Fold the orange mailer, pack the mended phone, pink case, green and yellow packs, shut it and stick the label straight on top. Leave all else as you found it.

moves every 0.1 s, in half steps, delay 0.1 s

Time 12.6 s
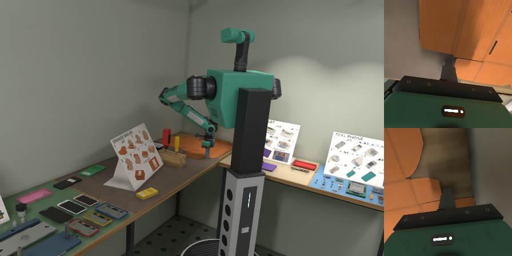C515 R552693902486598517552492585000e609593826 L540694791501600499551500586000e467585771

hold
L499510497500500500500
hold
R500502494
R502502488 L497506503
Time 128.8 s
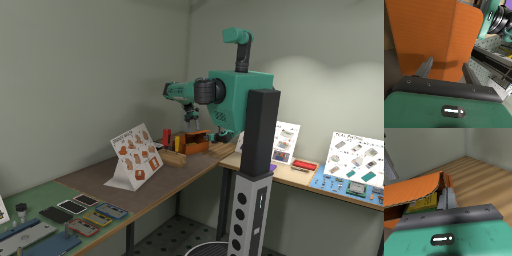C515 R537670836438528573577505564002e642602824 L514652814527591470561459432076e474571746

hold
hold
R499496497
R505494491
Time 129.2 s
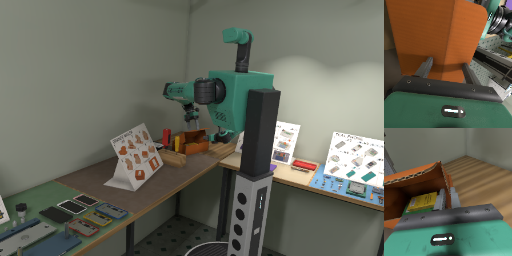C515 R537670836438528573577505564014e642603824 L515652814527591470561459432076e474571746

R520488476 L500500496
R532484461
R539482455
R537476478495500496508
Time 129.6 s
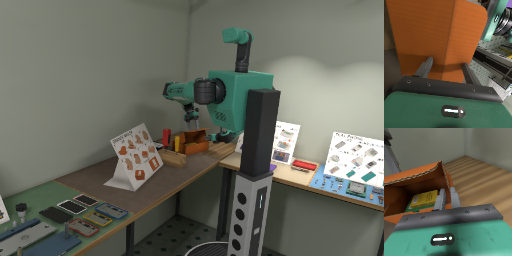C515 R542668831438528573577505564014e647602823 L514652814527591470561459432076e474571746

R533464536482496486500e549426517
R529456586467494481508e558390522
R525454602463494479500e556388515
R516456596463494479509
